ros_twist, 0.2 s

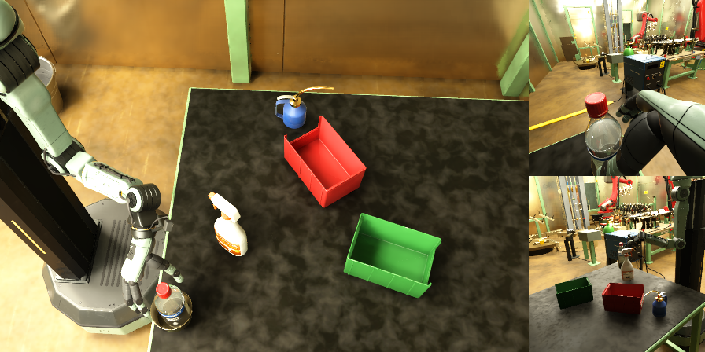R 402 -368 156, 49 -40 -77, -64 -77 -1, 101, tips 19 -3 149, 28 118 150, 5 115 150, -16 116 146. Camera 712 -777 1552, -4 49 -87, 100 6 -1

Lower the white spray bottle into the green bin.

twist: {linear: {x: -0.075, y: 0.060, z: 0.119}, angular: {x: 0.00, y: 0.00, z: 0.00}}
gripper: {position: 0.102}
thumb: {thumb_x: 0.000, thumb_y: 0.000, thumb_z: 0.000}
index: {index_x: 0.000, index_y: 0.000, index_z: 0.000}
middle: {middle_x: 0.000, middle_y: 0.000, middle_z: 0.000}
ring: {ring_x: 0.000, ring_y: 0.000, ring_z: 0.000}
